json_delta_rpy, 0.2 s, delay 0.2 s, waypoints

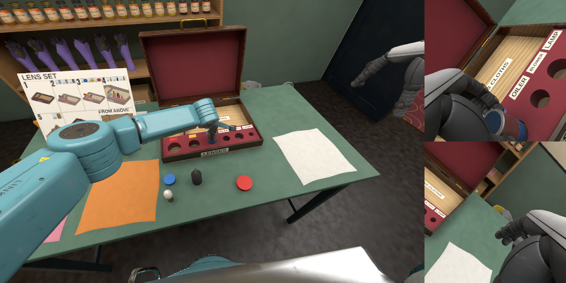R 381 -420 371, 0 0 -100, 100 0 0, 96, tips 15 -12 123, 21 106 124, 4 106 125. L 581 -78 86, 0 0 -100, -98 21 0, 33, tips 15 -22 125, 21 -69 126, 4 -70 125. Base. Head -8 50. Camera 123 -11 584, 64 -9 -77, -14 -99 0

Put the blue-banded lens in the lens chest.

{"right": {"position": {"x": 0.1, "y": 0.0, "z": -0.1}}, "left": {"position": {"x": 0.0, "y": -0.1, "z": -1.2}, "rotation": {"roll": 0.0, "pitch": 0.0, "yaw": 0.5}, "grip": 0.36, "thumb": {"thumb_x": 0.0, "thumb_y": 0.7, "thumb_z": -0.6}, "index": {"index_x": 0.0, "index_y": -0.7, "index_z": -0.1}, "middle": {"middle_x": 0.0, "middle_y": -1.4, "middle_z": -0.1}}, "base": {"forward": -0.1, "left": 0.4, "turn_left": 0.0}, "head": {"pan": 0.6, "tilt": 0.1}}
